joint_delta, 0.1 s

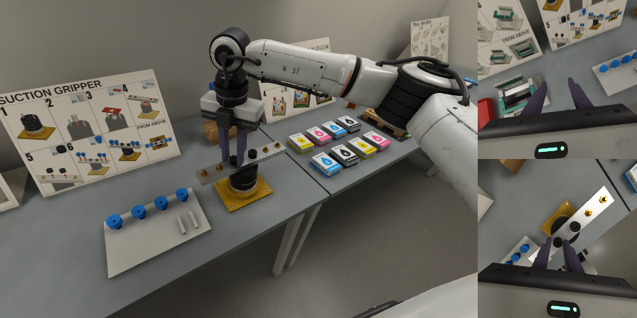R joints 89 29 -83 82 -91 97 97, 524 -146 150, 0 1 -100, -69 -73 0, 30. L joints 29 100 -23 123 -94 61 27, 456 407 212, 54 -5 -84, -10 -100 0, 55. Torso joints 348. Base. Camera 148 -28 521, 68 -24 -69, -34 -94 0

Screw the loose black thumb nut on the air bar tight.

R499501502499501499223500 B500500500
